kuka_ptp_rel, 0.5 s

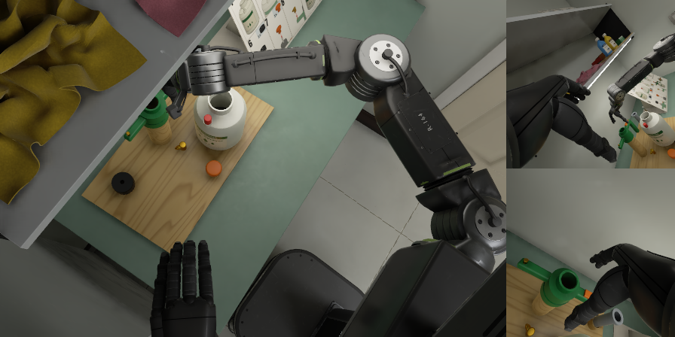R joints 92 32 -91 79 61 -61 60, 678 -127 256, 7 10 -99, 100 -5 6, 81, tips 13 -11 103, 20 89 104, 5 90 105, -9 34 55, -19 34 49. L joints 136 76 -86 135 109 -46 25, 362 121 537, 37 -44 -82, -53 63 -57, 81, tips 13 10 103, 18 -89 104, 3 -90 105, -11 -90 102, -24 -88 86. Torso joints 775. Base. Camera 347 113 1039, 10 -28 -96, -80 -60 9

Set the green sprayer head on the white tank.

R: PTP_REL {A1 -1.56, A2 -4.35, A3 -1.65, A4 -4.14, A5 -4.34, A6 -1.80, A7 3.97}
L: PTP_REL {A1 -0.07, A2 0.13, A3 -0.07, A4 0.24, A5 -0.18, A6 0.12, A7 0.10}
SET_torso({t1 1.3})
